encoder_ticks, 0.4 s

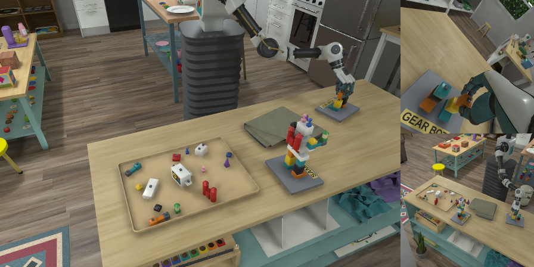R joints 31 25 59 -10 -70 55, 527 -543 118, -3 -1 -100, 45 -89 0, 19, tips 15 29 124, 25 63 125, 7 64 125, -10 42 56, -22 42 51. Torso joints 453. Base. Camera -414 -1609 833, 15 77 -62, 98 -20 -1
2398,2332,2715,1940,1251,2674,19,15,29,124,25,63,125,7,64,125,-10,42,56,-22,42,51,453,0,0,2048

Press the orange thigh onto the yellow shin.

2399,2327,2692,1932,1273,2680,4,17,58,114,22,51,121,6,49,118,-11,42,57,-22,42,51,453,0,0,2048
